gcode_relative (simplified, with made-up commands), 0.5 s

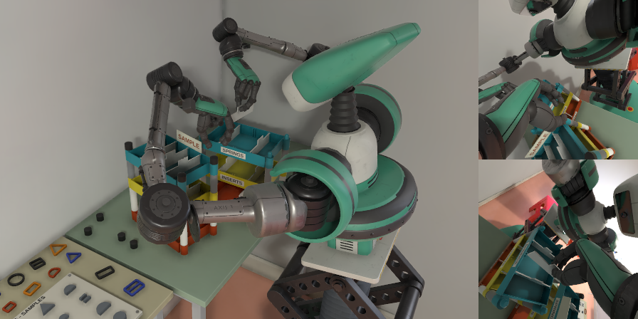R 394 -145 333, 5 32 -95, -99 13 -1, 0, tips 15 39 124, 23 53 126, 6 53 125, -11 43 56, -22 42 51. L 342 91 349, -3 -9 -100, 61 79 -9, 24, tips 15 -28 124, 24 -66 125, 6 -66 125, -10 -40 66, -21 -40 59. Base. Camera -197 1023 978, 38 -75 -53, -88 -47 3

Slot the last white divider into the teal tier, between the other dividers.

T1 G91 G1 X-19.0 Y14.5 Z-32.6 A0.0 B0.1 C6.1 S0.0
